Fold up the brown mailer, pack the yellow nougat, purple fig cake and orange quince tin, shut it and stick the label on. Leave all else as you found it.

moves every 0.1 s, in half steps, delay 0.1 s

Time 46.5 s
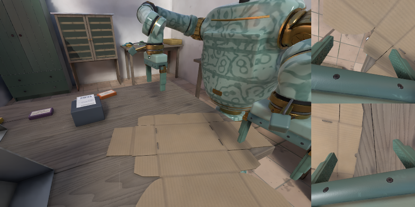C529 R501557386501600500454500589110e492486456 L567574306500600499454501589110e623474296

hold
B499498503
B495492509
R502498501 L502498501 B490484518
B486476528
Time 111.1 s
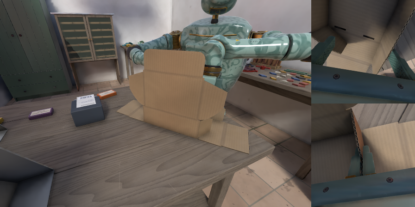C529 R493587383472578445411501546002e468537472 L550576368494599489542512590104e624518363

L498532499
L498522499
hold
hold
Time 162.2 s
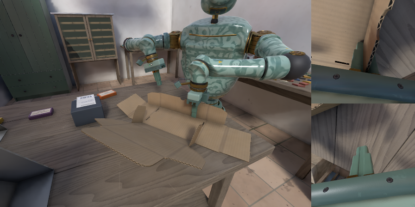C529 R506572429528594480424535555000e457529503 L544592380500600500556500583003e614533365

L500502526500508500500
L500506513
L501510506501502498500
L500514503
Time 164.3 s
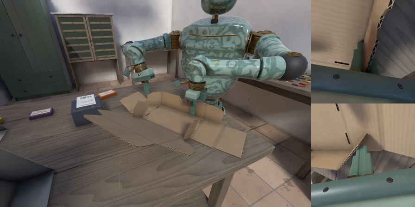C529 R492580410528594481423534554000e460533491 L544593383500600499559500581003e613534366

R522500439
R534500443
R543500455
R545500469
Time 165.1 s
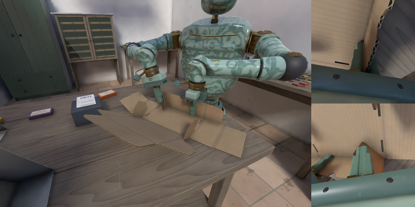C529 R509580394527594481423533554000e467534471 L544593383500600499559500581003e613534366

R534500509
R525500510
R513500505
hold
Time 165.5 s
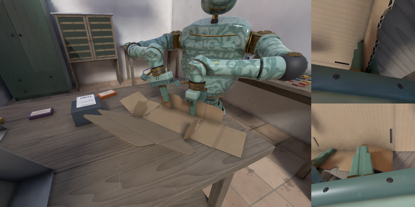C529 R514580396527594480423533554000e468533471 L544593383500600499559501581003e613534366

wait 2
R500500500
R496500499
R472500491498502499500
R445502485500502497500
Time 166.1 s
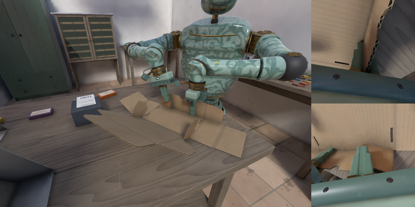C529 R514580395527594480423534554000e467534471 L544593383500600499559501581003e613534366

R432502495
R434502509
R443500527
R451494533500500503500
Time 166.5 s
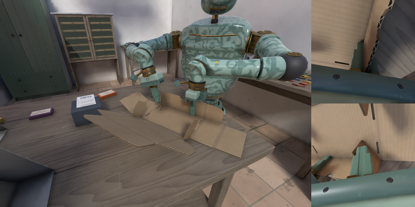C529 R500580396529594480424535554000e464534477 L544593383500600499559500581003e613534366

R461462520501500508500
R470430497502502514522
R471430459503502525500
R469450430505502532533
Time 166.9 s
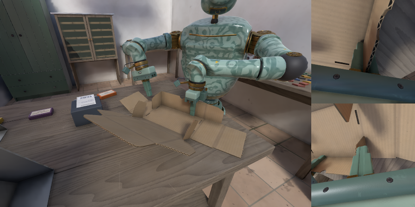C529 R492571398521596480422529555018e464526476 L544593383500600499559501581003e614534366

R468468414506504535500
R466484410503504535500
R464512416502502530500
R465544427503502522500
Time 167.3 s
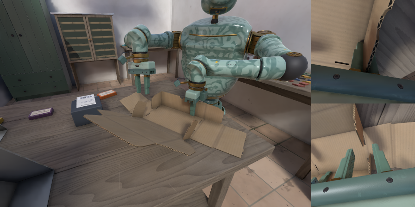C529 R485565380497599484418507557036e475520458 L544593383500600499559500581003e613534366

R473574451500502513500
R482584471498500506500
R491558488
R498522496
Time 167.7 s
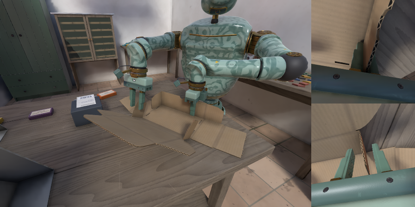C529 R480579372490598485419501558036e482527452 L544593383500600499559500581003e613534366

hold
hold
hold
hold
R498504499
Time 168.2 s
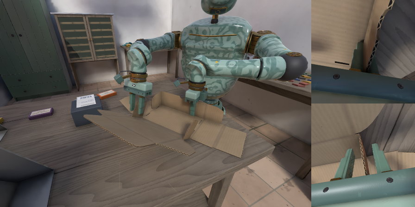C529 R480580371489598484419501558036e481528452 L544593383500600499559501581003e613534366

hold
R500502497
hold
hold
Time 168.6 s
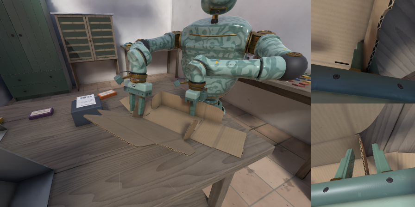C529 R480581371489598484419501558036e482528452 L544593383500600499559500581003e613534366

R501500498502500501495
R502498497
R502498497500500500495
R503500500
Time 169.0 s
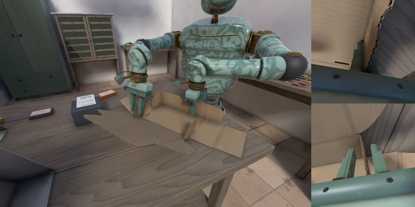C529 R481580371489598485419500558027e482527451 L544593383500600499559500581003e613534366

R503500505499500502495
R507498511498500503500
R510494516495500503495
R514494521492500504500
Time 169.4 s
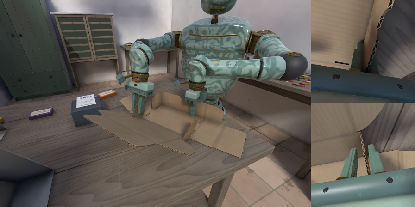C529 R482580372487598483419500558017e479527454 L544593383500600499559500581003e613534366

R517498524491500505495
R517500526489500507500
R519504525489500507497
R519508525489500507500
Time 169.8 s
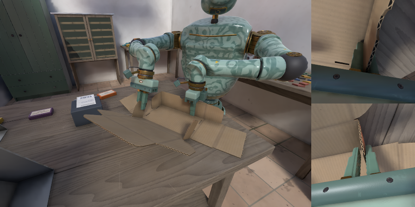C529 R486579378483595475419500558007e473527461 L544593383500600499559500581003e613534366

R517510524492500507497
R514512521493500505500
R517516521495498503500
R515520520495498503500
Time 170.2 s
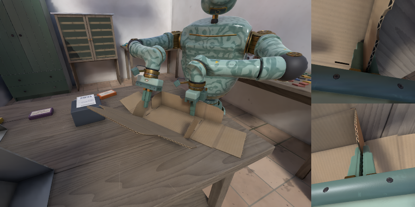C529 R489581382477592469419500559003e470528465 L544593383500600499559500581003e613534366

R513520515498498503500
R511518511499498502500
R508514506
hold
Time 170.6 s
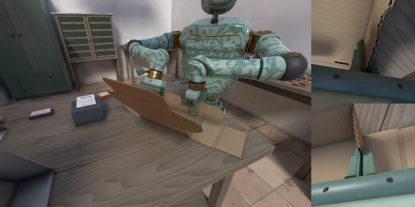C529 R491583385474590464419500559003e469530467 L544593383500600499559501581003e613534366

hold
R503508500504498498497
R501506498
R496500492509498495500
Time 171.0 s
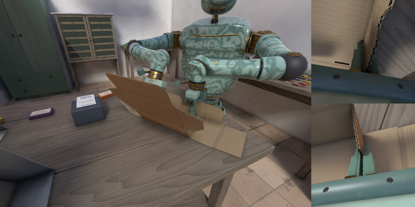C529 R491583385474590465419500559003e469530467 L544593383500600499559501581003e613534366

R491494485512498491500
R486488476512498491500
R483484474511498493526 L502518501
R480484474508500496500
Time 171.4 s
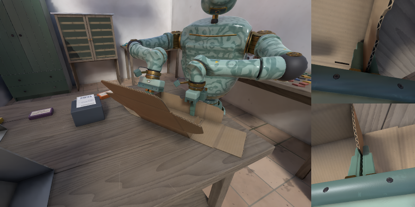C529 R490581383482594473418501558002e472528463 L543593383500600499557501582003e613534366

R480490477507502498500
R480494474508502496500
R474496465509500495500
R472502461511500493500
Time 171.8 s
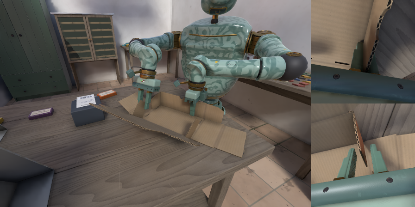C529 R485579377485597479419500558028e476527457 L543593383500600499558501582003e613534366

R474506465511500493472
R483506479
hold
R496500499
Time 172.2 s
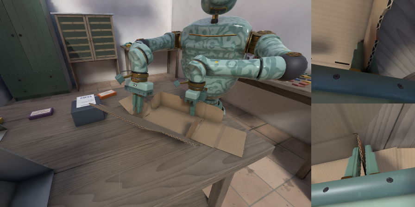C529 R481580371490598485418500558003e482527452 L543593383500600499558501581003e613534366

hold
hold
R502498504496500505504
R506496512492500507500
R511494519491500508500
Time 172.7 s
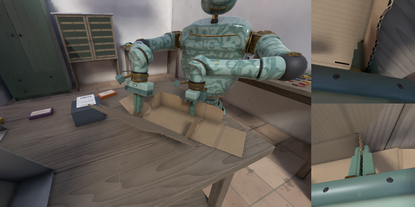C529 R482580372487598482419500558002e479527454 L543593383500600499558501581003e613534366

R517496524492498507500
R523500526493496505500
R527502527492496504500
R527506527492498504504
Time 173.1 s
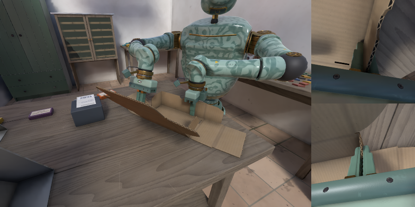C529 R484579377480594474419500559003e473527461 L543593383500600500559500580003e613534366

R526510525493496505500
R526516525495496503500
R524520524495496503500
R522524520496496505500
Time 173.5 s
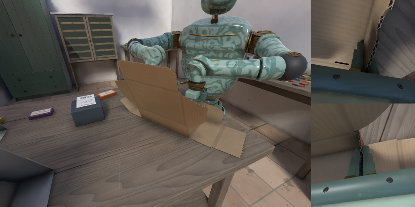C529 R487579382475590465419501559003e470528466 L543593383500600500559500580003e613534366

R519526518498496503500
R517528514500496500500
R515526510503496500500
R511522506
